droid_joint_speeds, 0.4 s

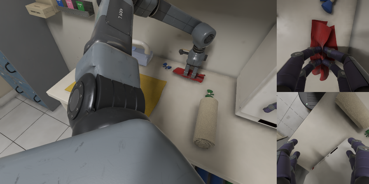R joints 92 13 -83 90 92 -97 -12, 609 106 197, 0 0 -100, 0 100 0, 151, tips 22 -87 176, 22 87 176, -22 87 176, -22 -87 176. L joints -39 111 8 80 -72 56 41, 588 598 25, 11 11 -99, 70 70 16, 0, tips 22 7 176, 22 -11 175, -22 -11 176, -22 8 176. Torso joints 664. Head 71 49. Camera 76 75 603, 21 62 -75, 95 -32 0

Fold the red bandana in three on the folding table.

[0.00, 0.00, 0.00, -0.01, 0.00, 0.00, 0.00, 0.00, 0.000, 0.000, 0.000, 0.000, 0.000, 0.000, 0.000, 0.000, 0.000, 0.000, 0.000, 0.000, 0.85, -0.09, -0.61, 0.62, -0.95, -0.23, 0.80, 1.00, 0.000, 0.000, 0.000, 0.000, 0.000, 0.000, 0.000, 0.000, 0.000, 0.000, 0.000, 0.000, 0.001, 0.00, 0.00]
